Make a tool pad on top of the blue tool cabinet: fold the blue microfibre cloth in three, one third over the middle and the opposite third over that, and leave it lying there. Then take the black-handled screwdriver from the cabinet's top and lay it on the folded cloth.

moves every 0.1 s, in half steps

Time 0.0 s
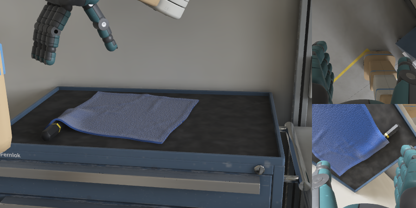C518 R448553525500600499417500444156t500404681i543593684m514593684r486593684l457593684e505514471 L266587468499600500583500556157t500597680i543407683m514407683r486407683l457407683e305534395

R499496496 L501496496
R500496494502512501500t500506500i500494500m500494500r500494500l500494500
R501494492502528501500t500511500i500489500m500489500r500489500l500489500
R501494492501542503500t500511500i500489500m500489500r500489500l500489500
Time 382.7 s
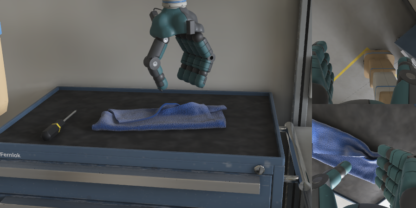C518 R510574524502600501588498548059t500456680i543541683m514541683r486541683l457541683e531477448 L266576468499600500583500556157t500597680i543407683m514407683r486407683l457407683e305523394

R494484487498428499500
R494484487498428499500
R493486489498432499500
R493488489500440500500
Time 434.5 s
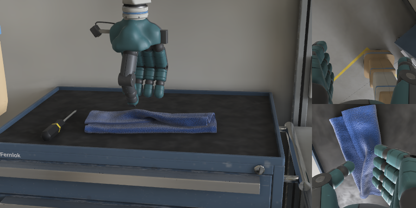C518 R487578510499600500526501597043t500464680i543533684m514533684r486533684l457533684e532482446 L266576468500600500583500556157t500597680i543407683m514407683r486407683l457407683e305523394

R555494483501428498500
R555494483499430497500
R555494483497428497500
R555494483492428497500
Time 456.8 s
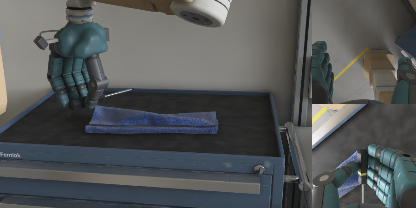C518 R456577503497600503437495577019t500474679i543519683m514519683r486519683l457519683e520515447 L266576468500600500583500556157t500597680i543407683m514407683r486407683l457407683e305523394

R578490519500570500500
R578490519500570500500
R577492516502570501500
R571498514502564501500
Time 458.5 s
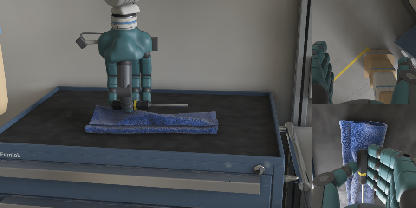C518 R479583509500600504505496600019t500474679i543519683m514519683r486519683l457519683e531495444 L266576468499600500583500556157t500597680i543407683m514407683r486407683l457407683e305523394

hold
hold
R501498496
R500502494
R501504492
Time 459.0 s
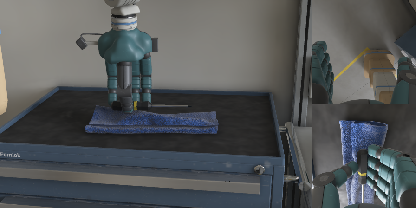C518 R479584509500600504505496600019t500474679i543519683m514519683r486519683l457519683e531495444 L266576468499600500583500556157t500597680i543407683m514407683r486407683l457407683e305523394

R501504492
R501504492
R501504492
R501504492
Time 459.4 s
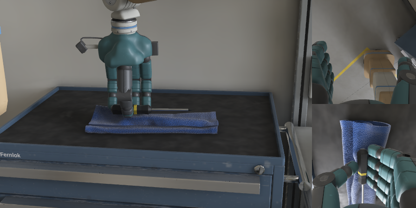C518 R479586508500600504505496600019t500474679i543519683m514519683r486519683l457519683e531498443 L266576468499600500583500556157t500597680i543407683m514407683r486407683l457407683e305523394

R501506492
R500506494
R500504494
R500504494
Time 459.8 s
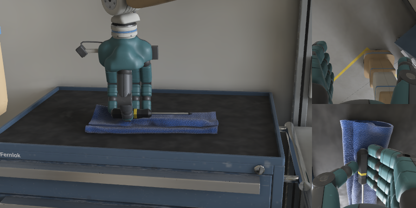C518 R479588508500600504505496600019t500474679i543519683m514519683r486519683l457519683e530500442 L266576468499600500583500556157t500597680i543407683m514407683r486407683l457407683e305523394

R500506494
R499506496
R499506496
R499506496
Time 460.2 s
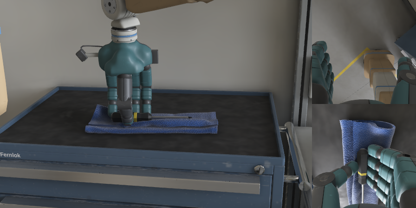C518 R479590507500600504505496600019t500474679i543519683m514519683r486519683l457519683e530504441 L266576468499600500583500556157t500597680i543407683m514407683r486407683l457407683e305523394

R501506498
R501506498
R499494496
R501490496
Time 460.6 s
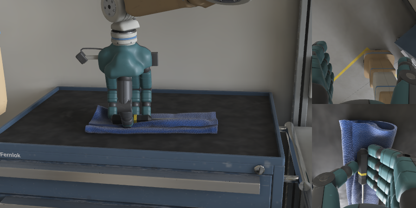C518 R479591507500600504505496600019t500474679i543519683m514519683r486519683l457519683e529505440 L266576468499600500583500556157t500597680i543407683m514407683r486407683l457407683e305523394

hold
hold
hold
hold
hold
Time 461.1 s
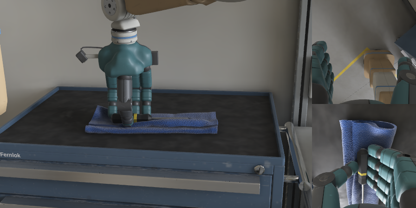C518 R479591507500600504505496600019t500474679i543519683m514519683r486519683l457519683e530504440 L266576468499600500583500556157t500597680i543407683m514407683r486407683l457407683e305523394

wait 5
R501494498t500521492i500492497m500492497r500492497l500492497
Rt500506498i500503499m500503499r500503499l500503499
R501492496t500493501i500512500m500511500r500511500l500511500
Rt500489501i500513500m500512500r500512500l500512500
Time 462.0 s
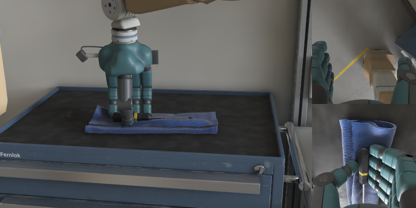C518 R479590507500600504505496600027t500473679i543525683m514525683r486525683l457525683e530504441 L266576468499600500583500556157t500597680i543407683m514407683r486407683l457407683e305523394

R499488496t500487501m500513500r500512500l500511500
R499472497t500492501m500507500r500506500l500506500
R499454496m500503500
R499440491t500499500
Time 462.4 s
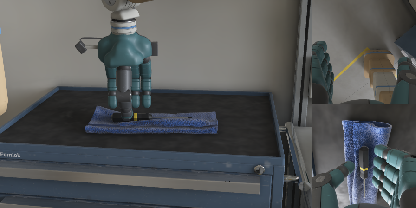C518 R479584507500600504505496600044t500464680i543533683m514533683r486533683l457533683e531497442 L266576468499600500583500556157t500597680i543407683m514407683r486407683l457407683e305523394

R499432485
R496426475499500497500
R493424466494500494500
R491426459488502485500
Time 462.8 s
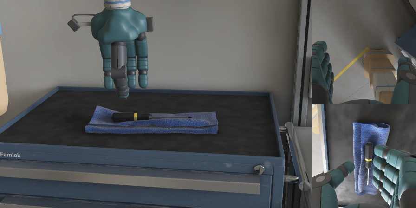C518 R478571503503600503505497600044t500464680i543533683m514533683r486533683l457533683e530467450 L266576468499600500583500556157t500597680i543407683m514407683r486407683l457407683e305523394

R491430459486502480500
R495442465487500483500
R501456473491500489500
R502474482496500494500
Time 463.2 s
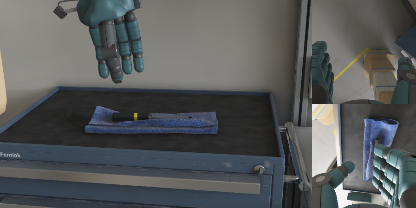C518 R476559496516599494506505600044t500464680i543533683m514533683r486533683l457533683e527461453 L266576468499600500583500556157t500597680i543407683m514407683r486407683l457407683e305523394

R506486489
hold
hold
hold
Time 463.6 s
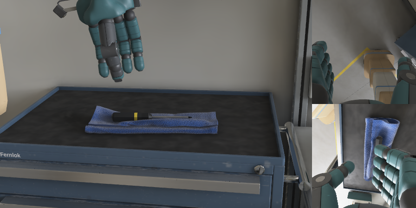C518 R476559495516598493506506600044t500464680i543533683m514533683r486533683l457533683e527461454 L266576468499600500583500556157t500597680i543407683m514407683r486407683l457407683e305523394

hold
R505492491
R506490489
hold
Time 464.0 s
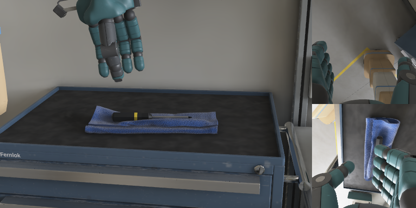C518 R476559495516598493506506600044t500464680i543533683m514533683r486533683l457533683e526458454 L266576468499600500583500556157t500597680i543407683m514407683r486407683l457407683e305523394

hold
hold
hold
hold
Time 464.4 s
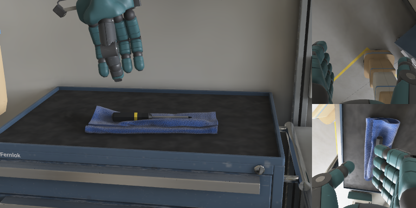C518 R476559495516598493506506600044t500464680i543533683m514533683r486533683l457533683e526458454 L266576468499600500583500556157t500597680i543407683m514407683r486407683l457407683e305523394

hold
hold
hold
hold
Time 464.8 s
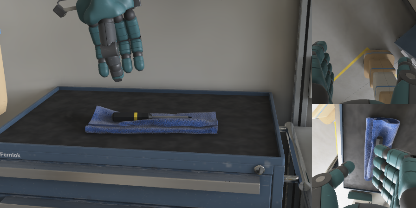C518 R476559495516598493506506600044t500464680i543533683m514533683r486533683l457533683e526458454 L266576468499600500583500556157t500597680i543407683m514407683r486407683l457407683e305523394

done
